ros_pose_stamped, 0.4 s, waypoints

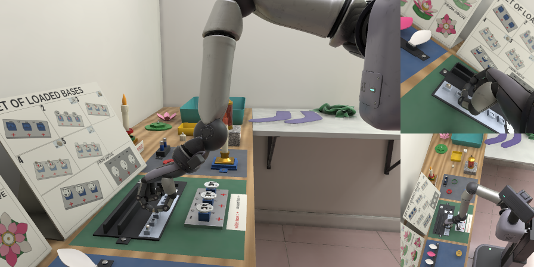R 498 -45 31, 9 27 -96, 99 -10 7, 0, tips 15 30 90, 16 45 92, 6 37 54, -8 35 49. Base. Camera 304 532 353, 16 -96 -25, -99 -16 -1
pose: {position: {x: 0.4980, y: -0.0449, z: 0.0310}, orientation: {x: -0.729, y: -0.669, z: -0.127, w: 0.070}}
gripper: {position: 0.0000}
thumb: {thumb_x: 0.0148, thumb_y: 0.0304, thumb_z: 0.0901}
index: {index_x: 0.0159, index_y: 0.0446, index_z: 0.0918}
middle: {middle_x: 0.0056, middle_y: 0.0374, middle_z: 0.0543}
ring: {ring_x: -0.0083, ring_y: 0.0349, ring_z: 0.0487}
base: {forward: 0.0000, left: 0.0000, turn_left: 0.000}

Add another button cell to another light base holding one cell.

pose: {position: {x: 0.4315, y: -0.0710, z: 0.0482}, orientation: {x: -0.719, y: -0.672, z: -0.178, w: 0.021}}
gripper: {position: 0.0003}
thumb: {thumb_x: 0.0154, thumb_y: 0.0336, thumb_z: 0.0880}
index: {index_x: 0.0167, index_y: 0.0412, index_z: 0.0900}
middle: {middle_x: 0.0056, middle_y: 0.0369, middle_z: 0.0545}
ring: {ring_x: -0.0082, ring_y: 0.0344, ring_z: 0.0492}
base: {forward: 0.0001, left: 0.0000, turn_left: 0.000}
